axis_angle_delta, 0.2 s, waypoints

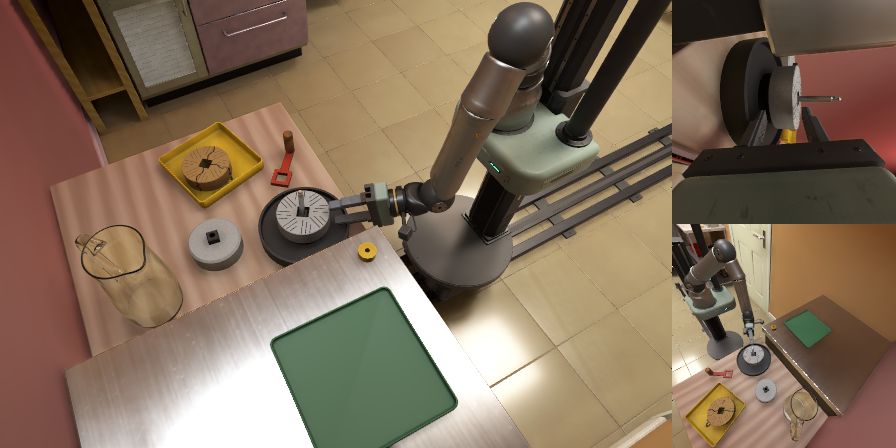R 581 80 75, 88 -42 -23, 21 -10 97, 50. Base. Camera 858 595 944, -25 -48 -84, -88 48 0

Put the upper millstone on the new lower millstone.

position: -2.0 0.9 1.6; rotation: 0.93 0.03 -0.37 2.1
